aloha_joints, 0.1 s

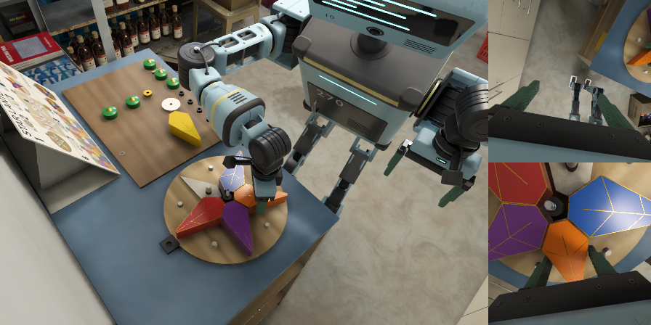R joints 123 19 -91 96 -89 90 -54, 498 -40 34, 0 0 -100, -75 -67 0, 67. L joints 157 57 -89 122 -58 104 -111, 377 251 238, 0 0 -100, 0 -100 0, 110. Torso joints 327. Base. Camera 934 151 784, -53 -30 -79, -59 80 9
[2.733, 1.001, -1.561, 2.129, -1.014, 1.821, -1.940, 1.00, 2.154, 0.334, -1.583, 1.683, -1.551, 1.563, -0.951, 0.61, 0.327, 0.000, 0.000, 0.000]

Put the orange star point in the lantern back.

[2.733, 1.001, -1.561, 2.129, -1.014, 1.821, -1.940, 1.00, 2.154, 0.334, -1.583, 1.682, -1.551, 1.564, -0.950, 0.71, 0.327, 0.000, 0.000, 0.000]
